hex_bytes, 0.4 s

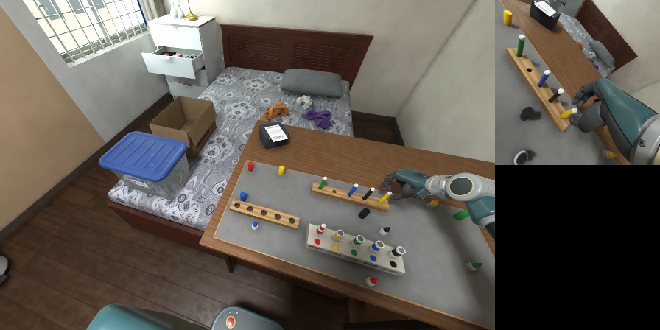R 500 558 361, -1 100 7, -13 -7 99, 21, tips 15 29 124, 24 64 126, 7 65 125, -10 40 66, -21 39 60. Base. Camera 1445, 0 75 66, 100 0 0

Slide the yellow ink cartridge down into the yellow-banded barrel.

8017FB837800800800F4380183F8008017A58028007A3801800800800800800800800800800
